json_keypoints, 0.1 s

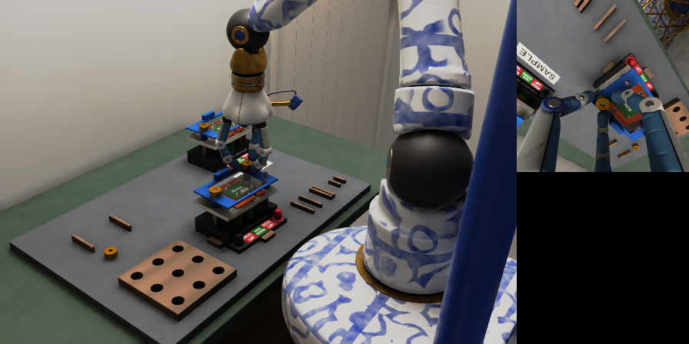R 435 -84 125, 0 0 -100, -30 95 0, 30, tips 0 -23 147, 20 12 146, -21 12 147. Base. Camera -161 666 630, 53 -70 -48, -79 -61 2
{"arm": {"points": [435.4, -83.9, 245.2, 442.7, -108.3, 125.3, 427.4, -60.2, 125.2], "thumb": [0.0, -23.1, 146.8], "index": [19.6, 11.6, 146.4], "middle": [-20.5, 11.8, 146.6]}, "base": [0.0, 0.0, 0.000]}

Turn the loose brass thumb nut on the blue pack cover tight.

{"arm": {"points": [435.4, -83.9, 245.0, 453.1, -102.3, 125.0, 417.5, -66.3, 124.9], "thumb": [0.0, -23.2, 146.8], "index": [19.1, 11.7, 146.4], "middle": [-21.3, 12.0, 146.7]}, "base": [-0.1, 0.0, 0.000]}
